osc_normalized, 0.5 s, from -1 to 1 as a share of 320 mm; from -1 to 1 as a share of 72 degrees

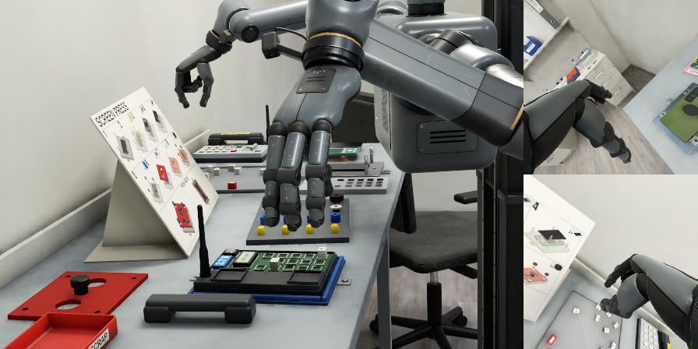R 511 -469 214, 3 0 -100, 98 -19 3, 12, tips 17 27 123, 25 66 125, 6 44 75, -13 40 67. L 283 597 249, -1 2 -100, -39 -92 -1, 96, tips 17 13 122, 29 -106 123, 6 -107 125, -18 -107 121. Base. Camera 297 1381 460, 4 -97 -23, -100 -2 -6

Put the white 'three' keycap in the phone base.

[-0.007, -0.023, -0.205, -0.005, 0.000, -0.013, 0.76, 0.000, 0.000, 0.000, 0.000, 0.000, 0.000, 0.000, 0.000, 0.000, 0.000, 0.000, 0.000, 0.000, 0.000, 0.000, 0.000, 0.000, 0.000, -1.00, 0.000, 0.000, 0.000, 0.000, 0.000, 0.000, 0.000, 0.000, 0.000, 0.000, 0.000, 0.000, 0.000, 0.000, 0.000]
